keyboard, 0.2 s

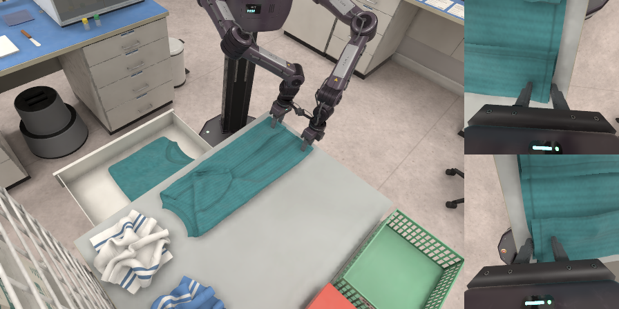R 284 1021 986, -8 99 -8, -72 -11 -68, 39. L 409 1021 853, -8 99 -8, 73 11 68, 38. Base. Camera 1816, 5 79 61, 100 -7 0

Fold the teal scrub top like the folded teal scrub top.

R> a2 s2 k1 x10 L> a2 s3 x6
